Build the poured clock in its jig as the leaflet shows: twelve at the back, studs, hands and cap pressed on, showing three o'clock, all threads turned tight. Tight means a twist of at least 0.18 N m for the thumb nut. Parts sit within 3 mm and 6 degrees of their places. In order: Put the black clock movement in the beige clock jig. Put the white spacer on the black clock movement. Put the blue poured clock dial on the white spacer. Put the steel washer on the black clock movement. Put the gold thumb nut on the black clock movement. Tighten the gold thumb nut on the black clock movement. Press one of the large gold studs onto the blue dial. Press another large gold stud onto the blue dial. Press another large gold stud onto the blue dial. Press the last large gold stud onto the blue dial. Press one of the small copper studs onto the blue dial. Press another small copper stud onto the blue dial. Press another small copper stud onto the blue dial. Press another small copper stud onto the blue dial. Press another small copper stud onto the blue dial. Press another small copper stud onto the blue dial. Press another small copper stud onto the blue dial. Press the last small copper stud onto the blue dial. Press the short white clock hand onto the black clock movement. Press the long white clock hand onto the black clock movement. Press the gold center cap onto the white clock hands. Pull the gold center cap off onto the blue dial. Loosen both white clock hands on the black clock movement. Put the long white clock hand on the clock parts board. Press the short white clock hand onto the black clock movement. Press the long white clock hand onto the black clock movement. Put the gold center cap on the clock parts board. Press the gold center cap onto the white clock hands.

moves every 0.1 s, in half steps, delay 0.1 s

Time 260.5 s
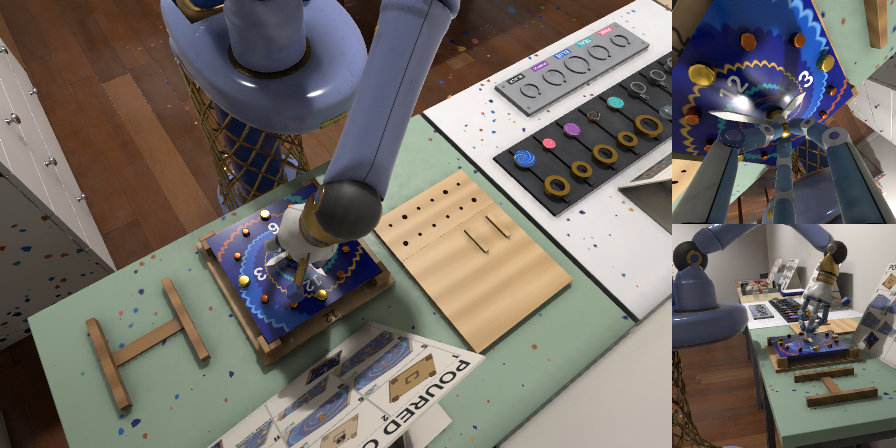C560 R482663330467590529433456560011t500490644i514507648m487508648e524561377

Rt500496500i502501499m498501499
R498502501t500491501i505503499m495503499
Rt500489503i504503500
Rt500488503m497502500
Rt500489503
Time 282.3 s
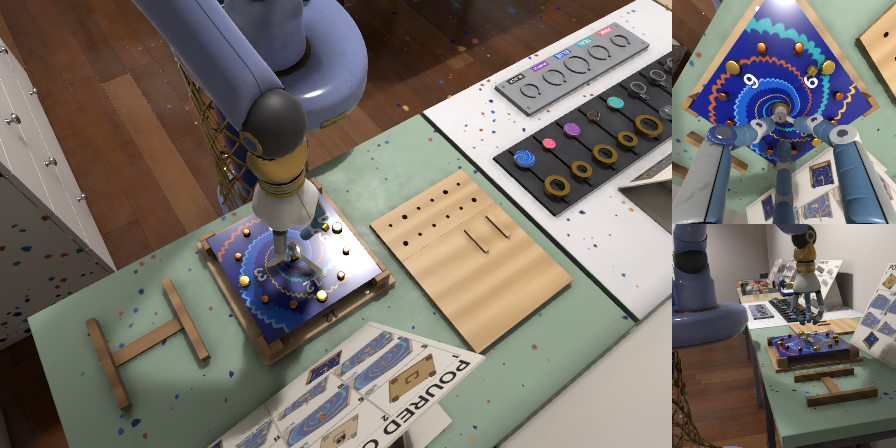C560 R483657330500600499575499434026t500479647i519511647m482510647e437544374

R554506451e528536449
R556514451e532540448
R551522456e534538454
R531526473e524528469
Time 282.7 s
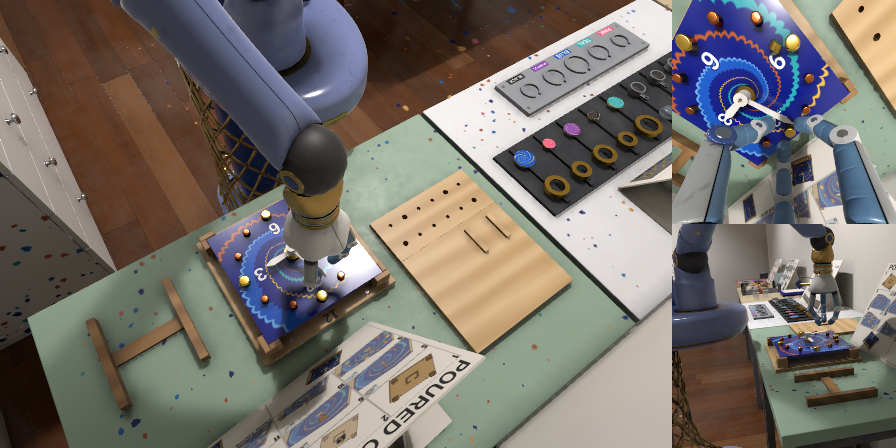C560 R495660319500600501575501434026t500479647i519511647m482510647e443551364

R512526490e512518484
R500516500e502508493
hold
R500500500
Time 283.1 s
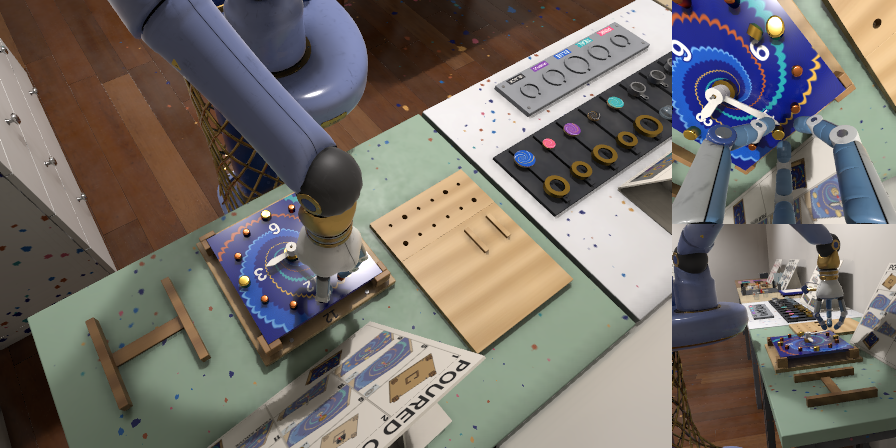C560 R498664317500600500575500434026t500479647i519511647m482510647e446556360

R500500500
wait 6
R500500500
R500502500500502500500
hold
hold
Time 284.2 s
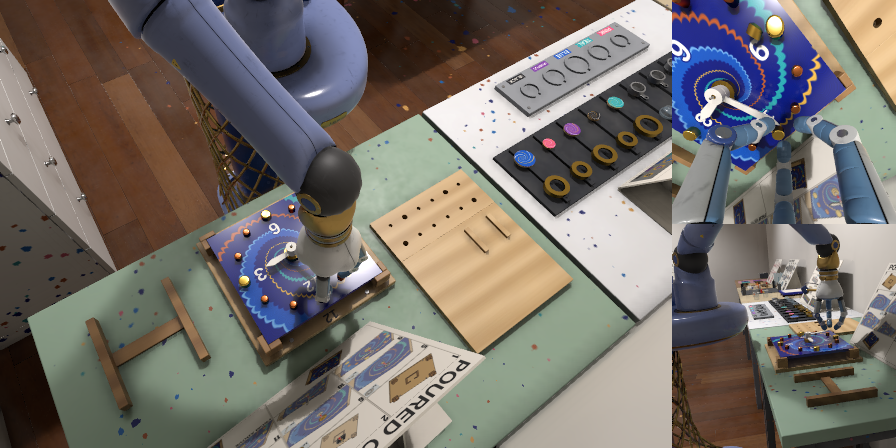C560 R498664317500600500575500434026t500479647i519511647m482510647e446556359

hold
hold
R500500500
hold
R500502500
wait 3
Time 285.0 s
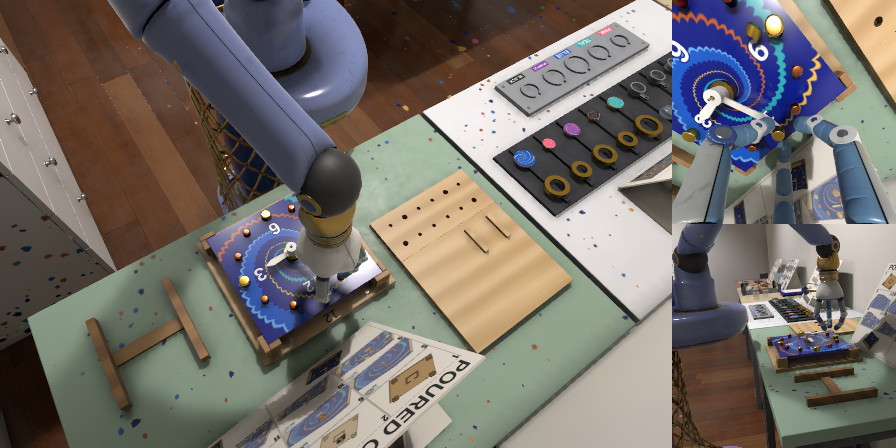C560 R498665317500600500575500434026t500479647i519511647m482510647e446556359

Rt500499500
R500502500
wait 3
R500502500
hold
hold
R500502500
hold
R500504500
hold
Rt500498501
hold
R500504500
hold
hold
R500500500
hold
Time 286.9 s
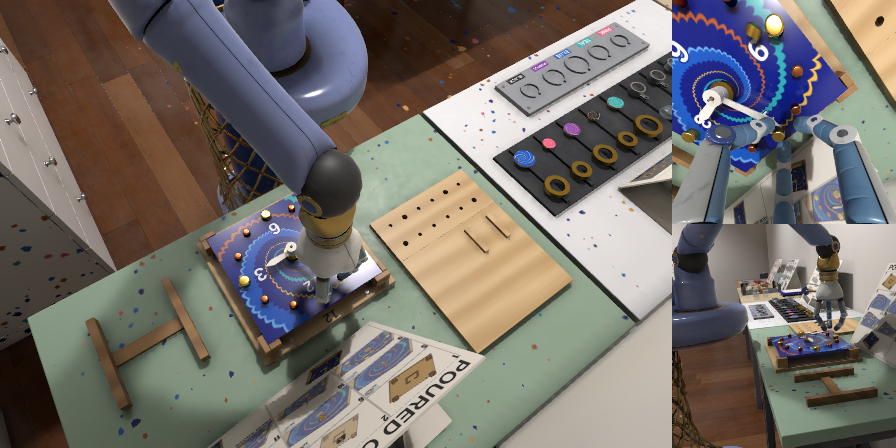C560 R498665317500600500575500434026t500479646i519511647m482510647e446556359

Rt500498502
hold
hold
hold
hold
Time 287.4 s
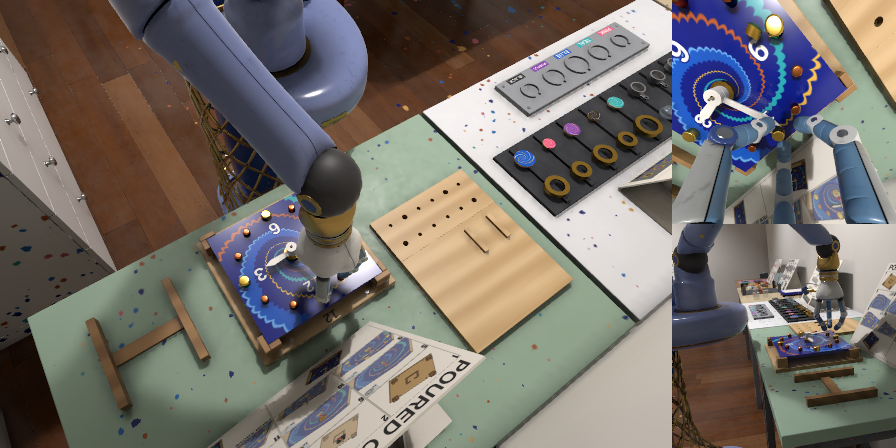C560 R498665317500600500575500434026t500479647i519511647m482510647e446556359

Rt500497500
R500504500
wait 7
R498504501
hold
R500504500t500497502
R500504500
hold
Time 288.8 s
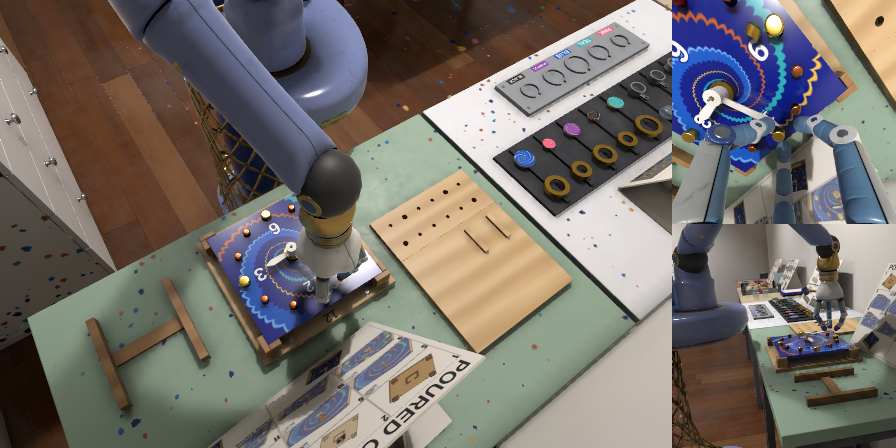C560 R498665317500600500575500434026t500479646i519511647m482510647e446556359

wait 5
R500506500t500496501
hold
hold
hold
hold
Rt500496502
hold
hold
R497490503t500494502i501501500m499501500
R492474507497500499500
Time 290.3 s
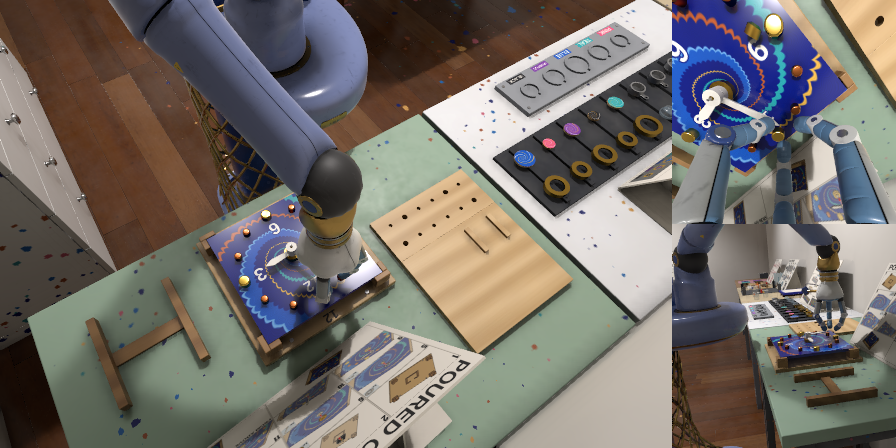C560 R498665317500600500575500434026t500479647i519511647m482510647e446556359

R472470524497500497500t500498500
R453476542496500495500t500502499
R441490552496498495500t500503499
R442500550496498495500t500503499e456472552
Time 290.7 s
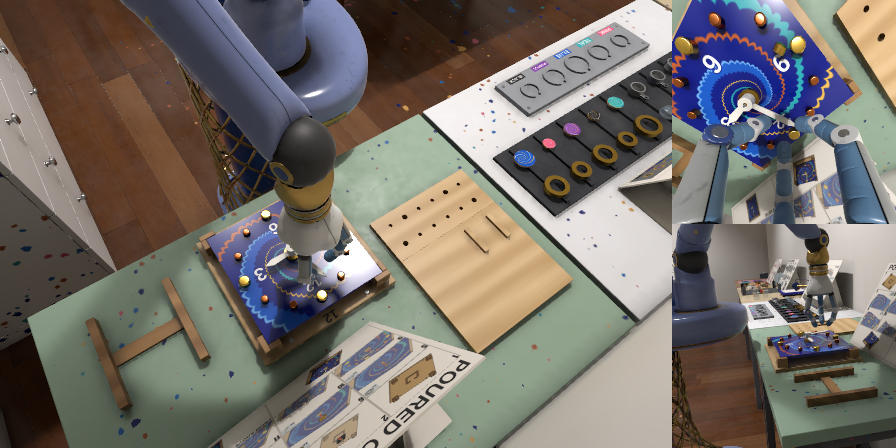C560 R490659323503600497575496434030t500475647i519512647m481511647e442549367

R455504537497500497500e464482539
R471502526
R487502512
hold
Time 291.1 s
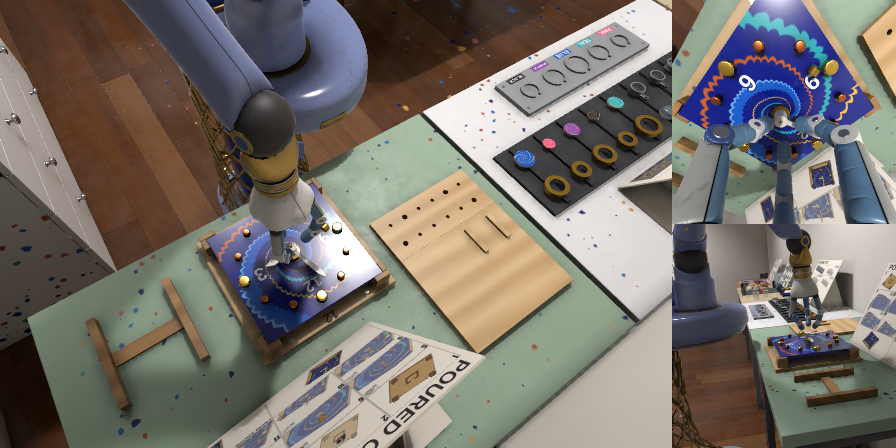C560 R482660331505600495575493434029t500477647i520512647m481511647e435544375

hold
hold
R500500500499500498500
hold
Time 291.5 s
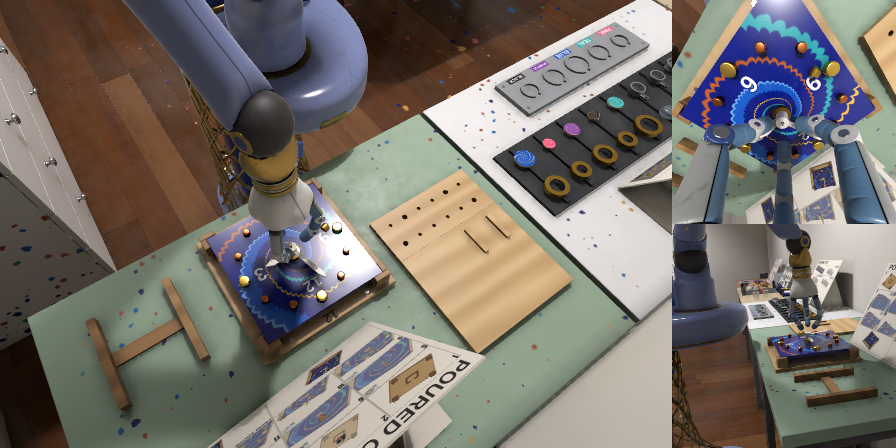C560 R482660331505600495575494434029t500477647i520512647m481511647e434544376

R498498501500500500500
hold
R500500500
hold
R500502500
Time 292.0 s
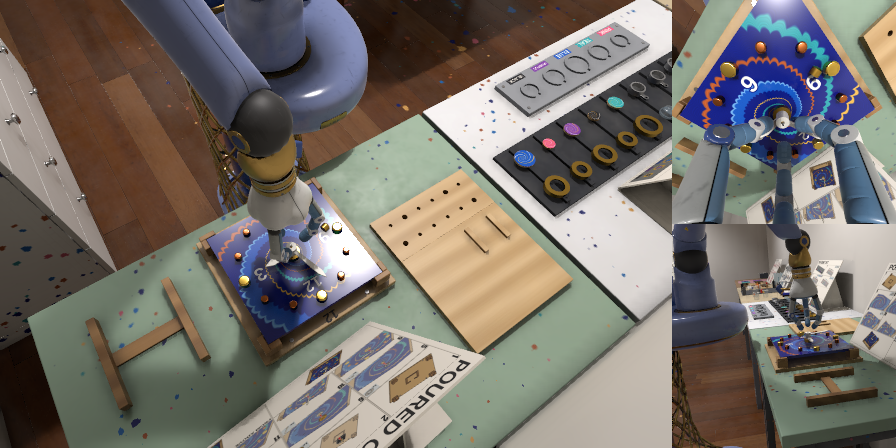C560 R482660331505600495575493434029t500477647i520512647m481511647e434544376

R500508500
R501516502
R501524502
R500526500
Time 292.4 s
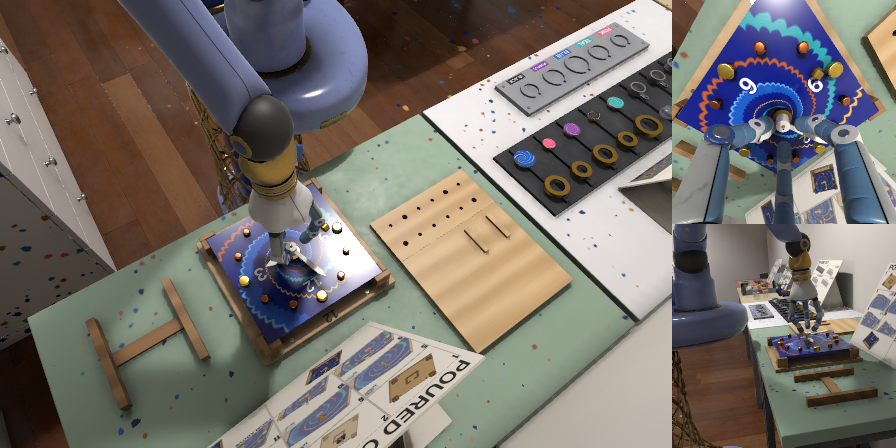C560 R482663331505600495575493434029t500477647i520512647m481511647e434545375

R500522500
R500516500
hold
hold
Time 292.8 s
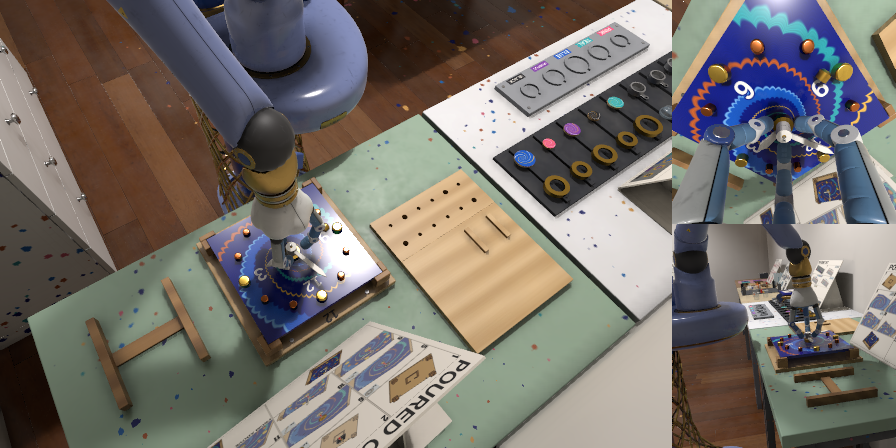C560 R482667331505600495575493434029t500477647i520512647m481511647e435547372

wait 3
Rt500505500i495497500m504497500
hold
Rt500505500m504497500
Rt500505500i495497500m505498500
